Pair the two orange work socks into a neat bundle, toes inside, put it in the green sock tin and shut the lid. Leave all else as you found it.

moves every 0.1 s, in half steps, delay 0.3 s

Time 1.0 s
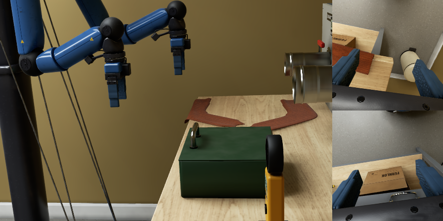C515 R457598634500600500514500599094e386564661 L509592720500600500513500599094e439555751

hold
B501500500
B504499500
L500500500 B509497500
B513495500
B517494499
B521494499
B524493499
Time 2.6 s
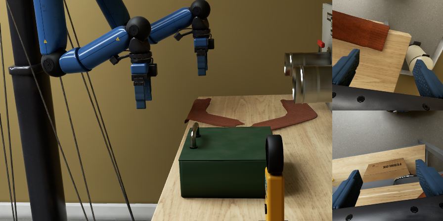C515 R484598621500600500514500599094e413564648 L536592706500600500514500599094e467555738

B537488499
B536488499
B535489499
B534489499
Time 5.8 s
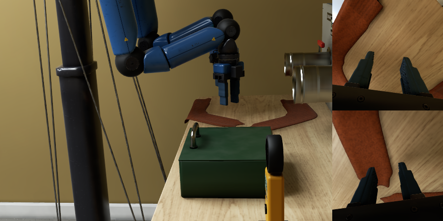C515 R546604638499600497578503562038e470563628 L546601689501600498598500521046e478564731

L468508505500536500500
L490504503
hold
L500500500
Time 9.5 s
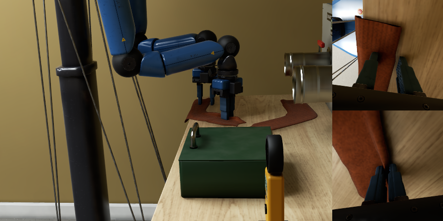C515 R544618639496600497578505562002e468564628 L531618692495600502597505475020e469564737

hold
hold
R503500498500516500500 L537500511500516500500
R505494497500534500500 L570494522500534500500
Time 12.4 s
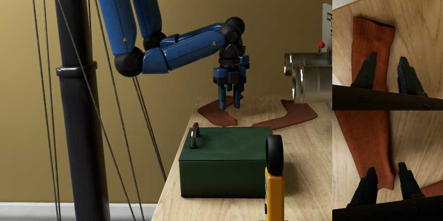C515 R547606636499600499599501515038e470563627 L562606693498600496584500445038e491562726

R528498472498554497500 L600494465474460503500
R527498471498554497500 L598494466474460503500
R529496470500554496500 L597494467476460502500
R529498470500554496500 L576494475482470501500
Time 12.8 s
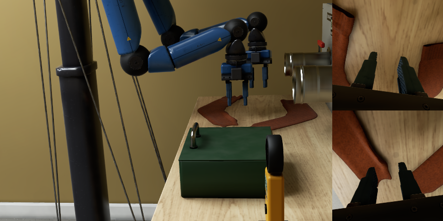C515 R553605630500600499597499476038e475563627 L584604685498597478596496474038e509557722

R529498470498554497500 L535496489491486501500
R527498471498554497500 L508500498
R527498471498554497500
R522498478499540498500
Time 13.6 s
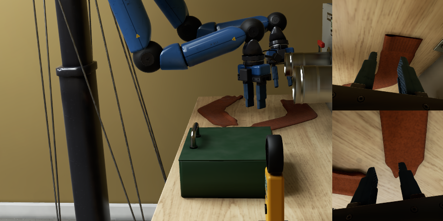C515 R564604619503600496557495418038e484560625 L600603680503594465600495496038e521551721

R497512499 L499512498499500498500
R497538495500502500500 L500538493496500500500
R496554493 L499554491494502501500
R497554495 L499552491493502500500
R498544497 L501542495
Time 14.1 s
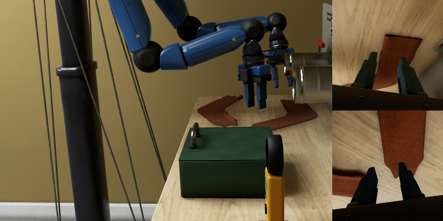C515 R564608618503600496557495418038e483561625 L599607680503593464600495496038e521551721

R499530498 L501530497
R497516499 L499516498
R497506499500502500500 L497508499
R498506501500502500462 L498508501500500500462
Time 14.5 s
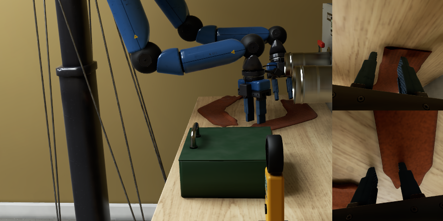C515 R564618617503600496556495418038e482561625 L600616678502592461600495495038e522550721

hold
hold
hold
L499508498
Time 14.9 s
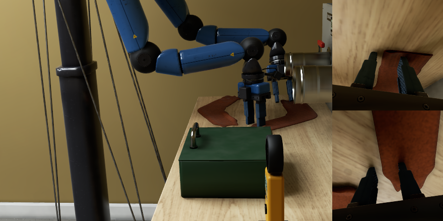C515 R564618617503600496556495417038e482561625 L600616678503592461600495495038e522550721

hold
hold
hold
hold
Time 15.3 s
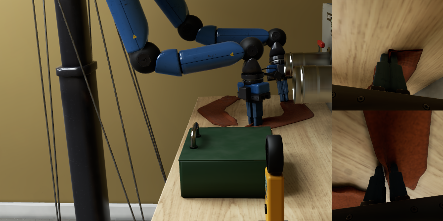C515 R564618617504600496555494417002e482561625 L600616678504592461600494495002e522550721

hold
R482478506497488502500 L472482512505506504500
R466448513493478504500 L447454521510512506500
R459432517492476502500 L442436524510514506500
R455428519491476501500 L439430526512514505500
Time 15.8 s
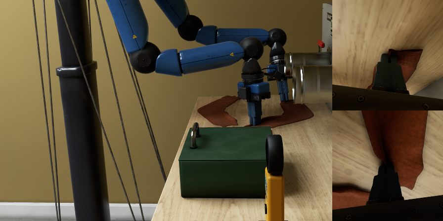C515 R561614618503600494560493421002e480562625 L596614680501593463600496492002e520551721

R459428517491476496500 L441430525512512497500
R461428516492478491500 L442430524511510491500
R462428515491482484500 L444428523512508481500
R465428516491484477500 L447428524512506472500
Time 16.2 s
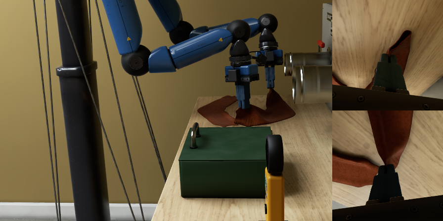C515 R552599622507599488573487433002e473563626 L584599685499596471598496483002e510556723

R463430517491484473500 L445428525513504470500
R461432516491484473500 L441428525513504467500
R458442520490484475500 L433438532514504469500
R457456522492486482500 L428454535517504474500
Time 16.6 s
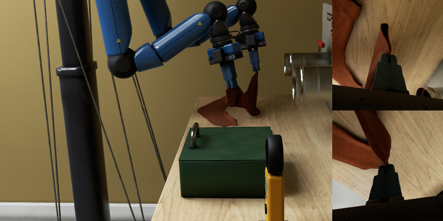C515 R545585625524596484577472443002e460564626 L574585690515596478596480478002e496561726

R456474523493486492500 L425474539520502482500
R454490524496488500500 L422490541522500490500
R454502524495490503500 L423502542522498494500
R454508524496490505500 L423508542520498495500
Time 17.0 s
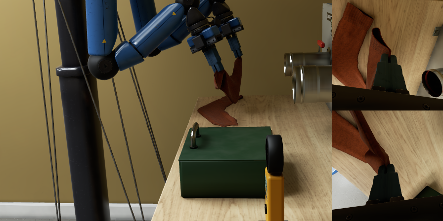C515 R535575630538591482578458454002e447563623 L559575697534593489589465472002e478564731

R451516524497488506500 L423514538517502497500
R447520521496488509500 L424520532517504502500
R439526519495486512500 L426528524514504508500
R443534514497482515500 L440534516509508516500
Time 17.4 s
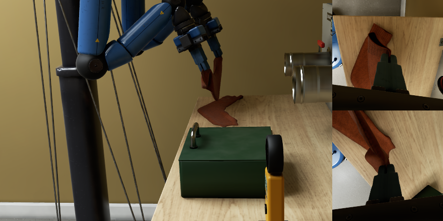C515 R524577635536591482584460463002e439562618 L539577707537593505588466466002e461563741

R486542504501478518500 L486540504502512520500
R533546493503474521500 L533546493496514521500
R556546489503472521500 L556546489493514520500
R558546489503472521500 L560546488492516518500
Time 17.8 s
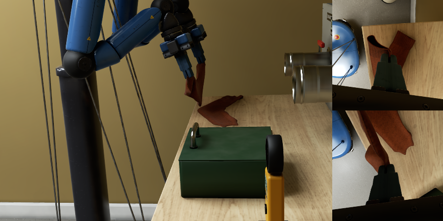C515 R515584638529594485591468475002e433560613 L530584710529595508588476460002e454561747

R556548489503472521500 L556548489492516518500
R550546490503474521500 L550546490495514519500
R543542491505478520500 L543542491495512519500
R537538492507482519500 L537538492495510519500
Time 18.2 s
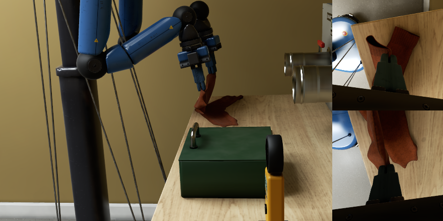C515 R528595635515599492599485495002e445563623 L543594707514599500586488450002e465564737

R534538492508484518500 L535538493496508521500
R534538492508484518500 L534538492496508521500
R534538494508486518500 L533538493496508521500
R532538495508486518500 L533536493496506521500
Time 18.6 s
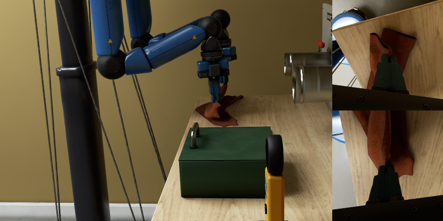C515 R536604633500600498600500509002e459564626 L552604705498600496583499444002e479564731

R531538494508486518500 L532536495496506521500
R530534492509486516500 L529534495497506518500
R519518496505490509500 L519520496497504511500
R504504500
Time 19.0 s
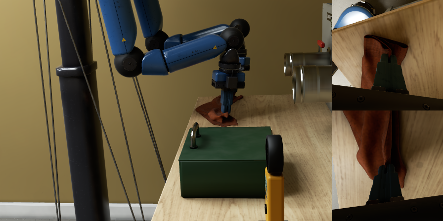C515 R545614632484599505596515522002e473563627 L560613704479598493578512439002e493562728

hold
hold
hold
hold
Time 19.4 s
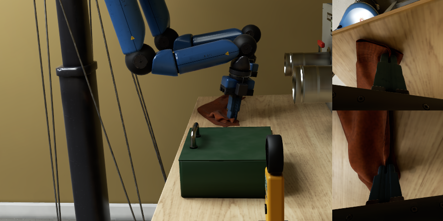C515 R546615631482598505595516525002e477562626 L561615703476597492577514438002e498561727

hold
R502500499500500500522 L500500500500500500522
R500500500
hold
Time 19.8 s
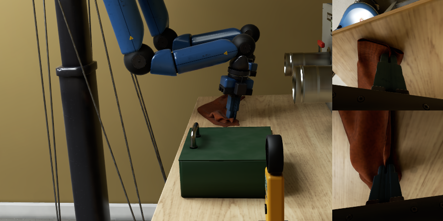C515 R546615631482598505595516525002e477562626 L561615703477597492577514438002e498561727

hold
L500500500
hold
hold
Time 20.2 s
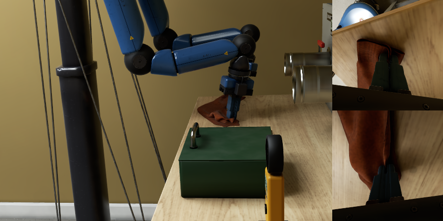C515 R546615631482598505595516525002e477562626 L561615703477597492577513438024e497561727

hold
hold
hold
hold
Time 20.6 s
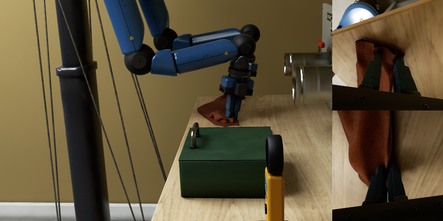C515 R546615631482598505595516525023e477562626 L561615703477597492577513438024e497561727

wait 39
R500498500 L500498500
R506470499500500488500 L507470500496500486500
R511436496501502474503 L514436504492500470500
R505440493501518474500 L506426527492492466500
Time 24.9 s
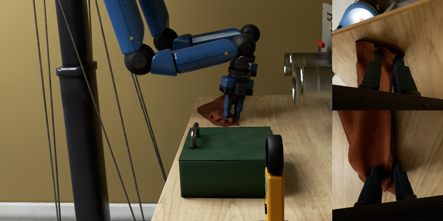C515 R546615631482598505595516525024e477562626 L561615703477597492577513438024e497561727

R497464490501538486508 L494432554495482471504
R494484490500550496500 L487444577498474476500
R497494490499556503504 L484452588500472479507
R497498490500560504500 L481456592500470484500
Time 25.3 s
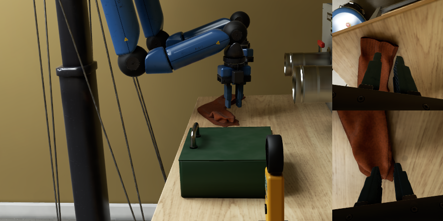C515 R548604630498600507599501511032e471563626 L563601709500599486582492443024e487563730

R497498490500560504504 L481458594500470484509
R494500490500560504500 L481456594502470483500
R493500488500560504505 L478454594502470483503
R491500489502560503500 L478454594502470483500
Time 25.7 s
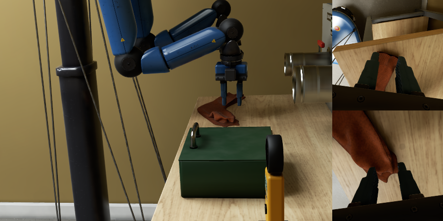C515 R547603628500600508594503467040e469564626 L559590729517598487590480462033e475564733

R493500488502558503504 L479458591502470483500
R493500488500558504500 L485472562500480488500
R493500488500560504505 L494490526
R493502488500560504500 L500498504502498499500
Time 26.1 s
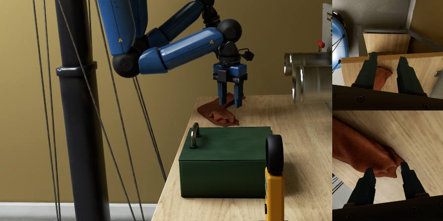C515 R545603625500600509566507425049e468564625 L553580751533594494593466485036e469564731

R496502489500558504500
R496500493499540503500 L500500500
hold
hold
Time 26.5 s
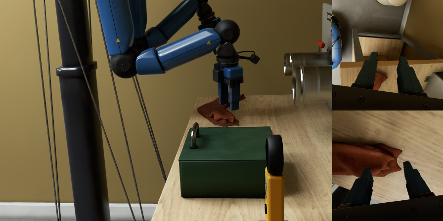C515 R544604622501600509531508405054e466564625 L553579752534594495593465486036e468564730

hold
R502502499499458498500
R501504497498418497503
R499504498495404496500
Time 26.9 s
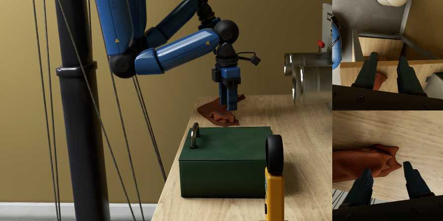C515 R544604622501600508528508404054e466564625 L553579752534594495593465486036e468564730

R500504500495402496505
R500504500495402496500
R500504500495402496500
R499504498495404496500
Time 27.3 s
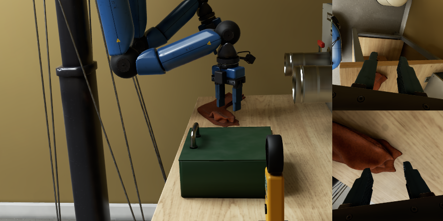C515 R544604622499600506580504440059e467564625 L553579752534594495593465486036e468564730

R499504498496404498503
R500506500496402498500
R501506502499402498500
R501508502500402500500
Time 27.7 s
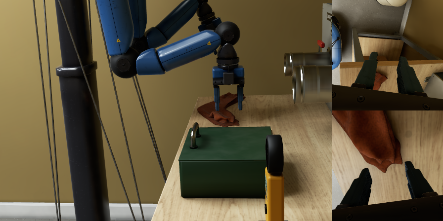C515 R544606622499600501598501519062e466564626 L553579752534594495593465486036e468564730

R500508500500402500500
R500508500500404500500
R500508500500404500500
R501512502502408499500
